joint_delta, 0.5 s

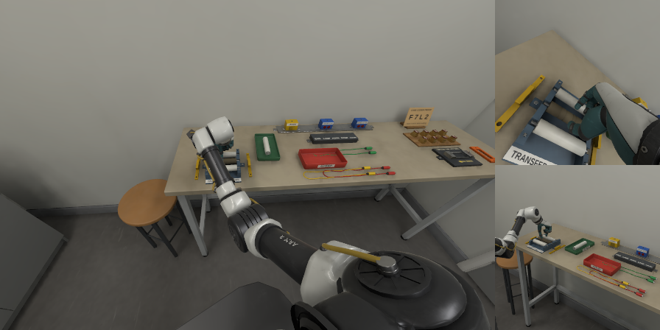R joints 45 -3 72 -17 -81 24, 652 -253 919, 0 0 -100, 91 -42 0, 16, tips 15 25 124, 15 67 125, 6 43 74, -10 40 66, -21 39 59. Torso joints 336. Base. Head -30 42. Camera 86 -45 1440, 61 -37 -70, -50 -87 2

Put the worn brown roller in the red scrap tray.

R477505481501540510502t500499500i500501500m500501501r500500501l500500500 B500500500
